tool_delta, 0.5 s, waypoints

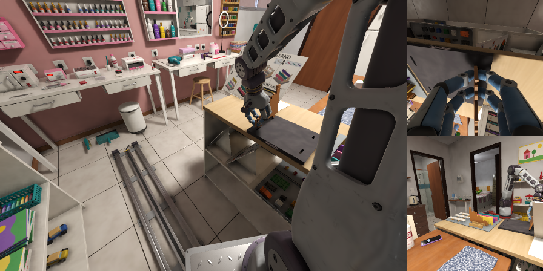R 246 346 498, 38 92 6, -68 23 70, 0, tips 19 -6 146, 18 9 146, -18 8 146, -18 -7 145. Base. Camera 407, 0 66 75, 100 0 0

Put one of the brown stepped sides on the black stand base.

R503501507501498503500t500530480i500456465m500458467r500541468 B500500500
